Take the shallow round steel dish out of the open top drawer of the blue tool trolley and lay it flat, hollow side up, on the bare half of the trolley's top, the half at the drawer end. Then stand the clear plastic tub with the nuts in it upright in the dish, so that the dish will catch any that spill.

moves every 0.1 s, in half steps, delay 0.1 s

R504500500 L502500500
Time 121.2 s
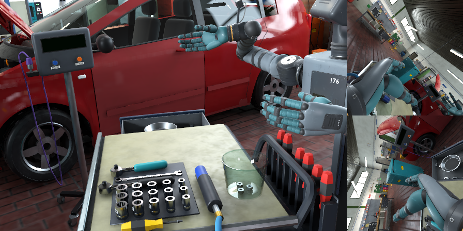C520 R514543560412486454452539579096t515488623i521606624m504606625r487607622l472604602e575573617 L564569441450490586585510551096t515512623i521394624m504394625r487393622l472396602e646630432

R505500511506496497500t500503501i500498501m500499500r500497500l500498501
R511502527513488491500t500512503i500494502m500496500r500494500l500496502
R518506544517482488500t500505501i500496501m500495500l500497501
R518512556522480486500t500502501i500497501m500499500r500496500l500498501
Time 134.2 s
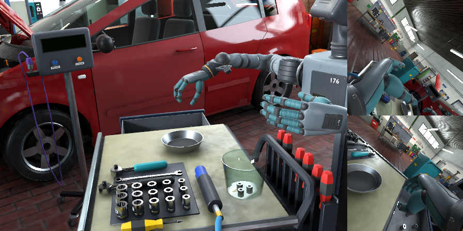C520 R508612581465593488412463472041t515519624i521575625m504575625r487576622l473577609e605588624 L563569441450490586585510551096t515512623i521394624m504394625r487393622l472396602e646630432

L509496513481496490500t500489503i500505502m500503501r500506500l500504502
L510492519475496485500t500496501i500504501m500505500r500504500l500503502
L512492521474496483500t500496501i500506501r500505500
L512494523470496483500t500499499i500504500m500504499
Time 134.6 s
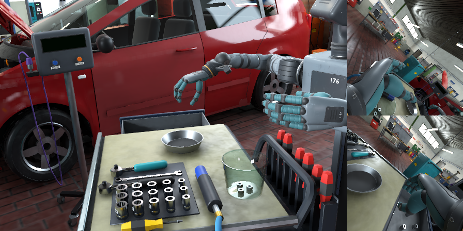C520 R508612581464593488412463472041t515519624i521575625m504575625r487576622l473577609e605588624 L564569443448504585585510552092t515505625i521398625m504397626r487398622l472399604e648625427

L509494525470496481500t500497500i500504500m500505500r500505500l500503501
L507494525470496483500t500497499i500503499m500505500r500504500l500503502
L507496527470496483500t500495500i500502500m500502500r500505500l500505502
L507498529470496483500t500482501i500509501m500505500r500504500l500504502
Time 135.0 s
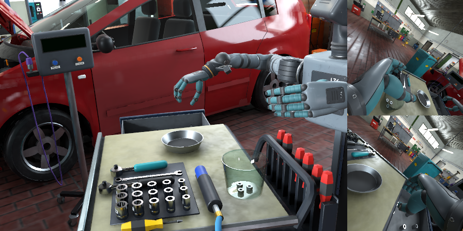C520 R508612581464593488412463472041t515519624i521575625m504575625r487576622l473577609e605588624 L566568449447530579585511552084t515503625i521404626m504403625r488404622l472402605e648614419

L505500529469496485500t500497500i500505500r500504500l501506503
L501502530469496485500t500499499m500505500r500504500
L501502530467498485500t500501499i500502499m500505500r500505500l500503501
L499506532467498485500i500503500m500505500r500504500l500503501
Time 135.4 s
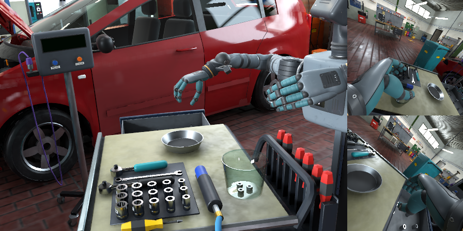C520 R508612581464593489412463472041t515519624i521575625m504575625r487576622l473577609e605588624 L566570455450554568584512553070t515495625i521411626m504408625r488409622l473408608e644602415

L497510534467498485500t500495500i500505500m500505500r500505500l500504500
L495512534467498487500i500504500m500505500r500504500l500503500
L495516534467498487500t500492500i500504500m500502500r500506500l499503499
L493522533467500489500t501480498i500510499m500505499
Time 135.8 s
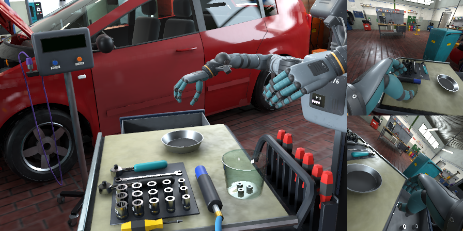C520 R508612581464593489412463472041t515519624i521575625m504575625r487576622l473577609e605588624 L565572461456573553585514551062t515492624i521415625m504413625r488414622l473415610e635591414

L491528531467500489500t500497500i500504500m500504500r500504500l499497498
L489534529467500489500t500501500i500503500m500505500r500504500l500502499
L489540529467502491500t499503501i500503501m500504501r500505500l500505500e468464517
L489548527467504493500m500505500r500505500l500506500e481464510
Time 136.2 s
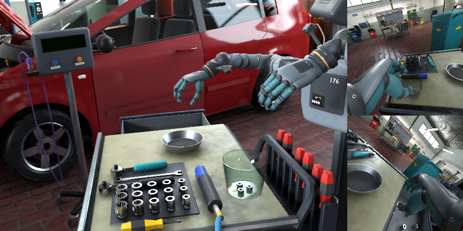C520 R508612581464593489412463472041t515519624i521575625m504575625r487576622l473577609e605588624 L563579468465589529586519547047t515482624i521422625m504419625r488420622l472416609e624583417

L490554521467504493500t500496500i500505500m500505500r500505500l500506500e481472510
L490562517467504493500t500496500i500504500m500505500r500504500l500505500e478476514
L491566513468504495500t500496500i500505500m500505500r500505500l500506500e478486514
L493558507472504495500t500496500i500504500m500505500r500504500e478496514
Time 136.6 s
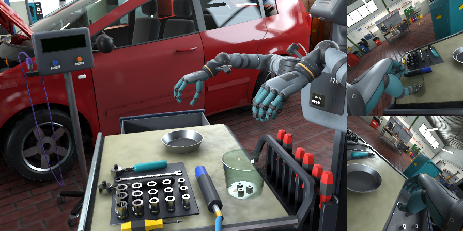C520 R508612581464593489412463472041t515519624i521575625m504575625r487576622l473577609e605588624 L560592472471596505589525538038t515480624i521427626m504425625r488427622l472425609e620576420

L498544504480502496500t500496499i500503499m500501499
L500524502490500499500t501486497i500508498m500504499
Lt500498500i500502500m500501500
Lt500493499i500504500m500503500
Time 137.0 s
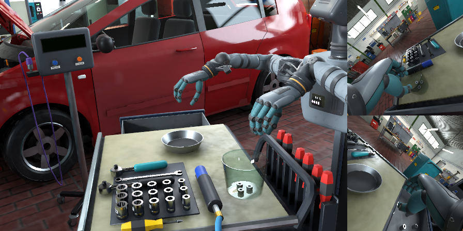C520 R508612581465593488412463472041t515519624i521575625m504575625r487576622l473577609e605588624 L558602472474596491590528533026t515473624i521433625m504430624r488430622l472428609e616576423

Lt499504501i500497501m500499501
Lt499505501i500497501m500500501
hold
L504500498i500498500
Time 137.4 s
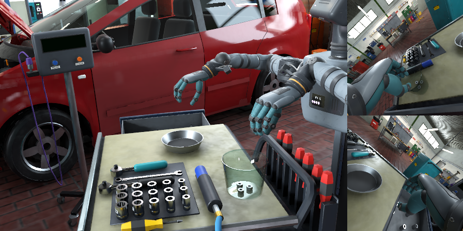C520 R508612581465593488412463472041t515519624i521575625m504575625r487576622l473577609e605588624 L558602472474596491590528533025t515472624i521433625m504431625r488430622l472428609e616576423

hold
L504498498
hold
hold
hold
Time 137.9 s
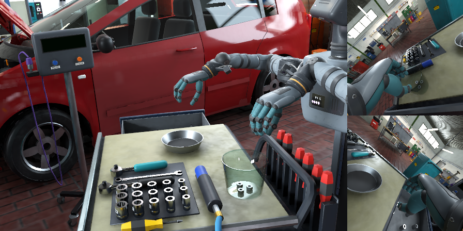C520 R508612581465593488412463472041t515519624i521575625m504575625r487576622l473577609e605588624 L559602472474596491590528533029t514475624i521431625m504431626r488430622l472428609e616576422

L498522500
L492544499
L490556499498502500500
L490560497
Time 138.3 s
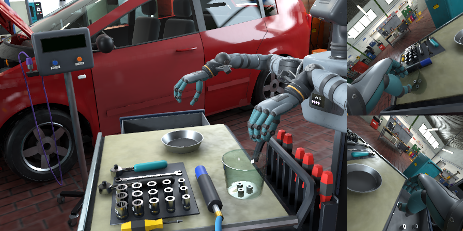C520 R508612581465593488412463472041t515519624i521575625m504575625r487576622l473577609e605588624 L557607472474596491590528533029t514475624i521431625m504431626r488430622l472428609e616579422

L494558497
L498548498
L500538498
L500528500
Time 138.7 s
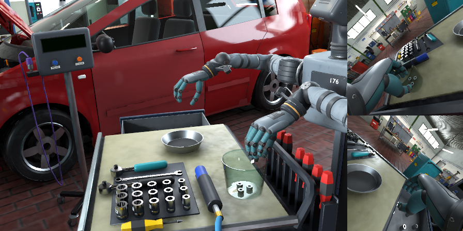C520 R508612581465593488412463472041t515519624i521575625m504575625r487576622l473577609e605588624 L555620472474596490591528532029t514475624i521431625m504431626r488430622l472428609e617586422

L500514500
hold
hold
L504500498t501497500i500503500m500504500r500503500l500503500
Lt501494500i500505500m500506500r500505500l500505500
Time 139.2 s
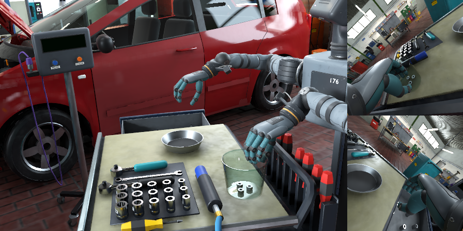C520 R508612581465593488412463472041t515519624i521575625m504575625r487576622l473577609e605588624 L555623472474596490591528532029t514475624i521431625m504431626r488431622l472429609e617588422

Li500505500m500506500r500505500l500505500
Lt500495500i500505500m500506500r500505500l500505500
Lt500496500i500505500m500506500r500505500l500505500
L502498500t500496500i500505500m500506500r500505500l500505500
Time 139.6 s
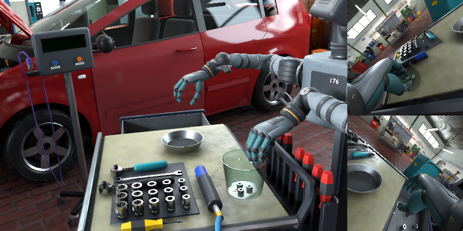C520 R508612581465593488412463472041t515519624i521575625m504575625r487576622l473577609e605588624 L555623472474596490591528532015t515468624i521438626m504439626r488437622l472435609e617588422

Lt500496500i500506500m500506500r500505500l500505500
Lt500495500i500506500m500506500r500505500l500505500
Lt500495500i500506500m500506500r500505500l501505500
Lt500499499i500502499m500501499r500506500l501506500
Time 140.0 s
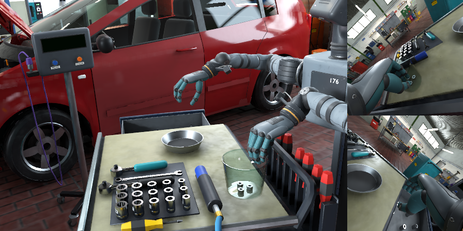C520 R508612581465593488412463472041t515519624i521575625m504575625r487576622l473577609e605588624 L555623472474596490591528532005t515464625i521443626m504446626r488443622l472441609e617588422

Lt500493497i500505497m500501498r500507500l500507500
Lt501487495i499507497m500502498
L502496500t501485494i499508497l500501500
L502480500t500488497i500507498l501501500
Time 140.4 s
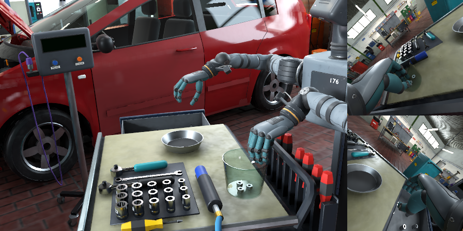C520 R508612581465593488412463472041t515519624i521575625m504575625r487576622l473577609e605588624 L555623472474596490591528532001t516462624i521444625m504450624r488450622l472448609e617588422

L502460498t500490497i500508497r500502499
L502446498
L502440498
L504446500t499488496i499509497
